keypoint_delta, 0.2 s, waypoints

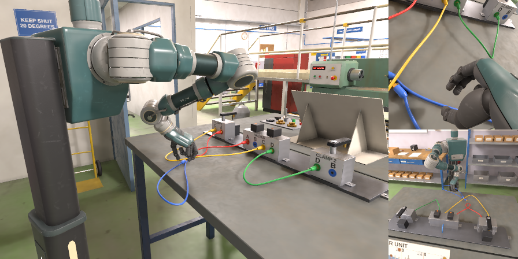R -48 349 901, -2 97 23, 100 2 -2, 27, tips 15 26 124, 24 68 125, 7 68 125, -10 40 66, -21 39 60. Base. Camera 415, -1 26 97, 100 2 0

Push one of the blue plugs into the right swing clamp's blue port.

R500518527505504475494503478t500504499i500498500m500498499r500500500l500500499 B500500500
